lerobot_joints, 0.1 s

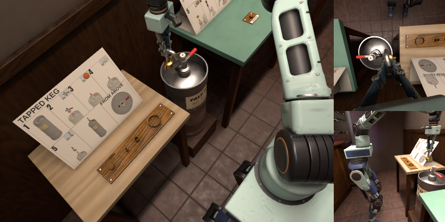R joints 51 64 68 74 -58 78 1, 602 -177 238, -1 1 -100, -22 97 1, 21. Torso joints 413. Base. Camera 103 259 894, 41 -30 -86, -74 -66 -12
{"j1.pos": 51.0, "j2.pos": 64.0, "j3.pos": 67.6, "j4.pos": 74.0, "j5.pos": -57.7, "j6.pos": 78.4, "j7.pos": 1.3, "grip.pos": 15, "t1.pos": 412.5, "forward.pos": 0.0, "left.pos": 0.0, "turn_left.pos": 0.0}

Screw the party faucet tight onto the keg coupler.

{"j1.pos": 51.4, "j2.pos": 65.3, "j3.pos": 67.1, "j4.pos": 68.8, "j5.pos": -58.5, "j6.pos": 80.2, "j7.pos": -5.8, "grip.pos": 0, "t1.pos": 413.5, "forward.pos": -0.1, "left.pos": 0.1, "turn_left.pos": 0.0}
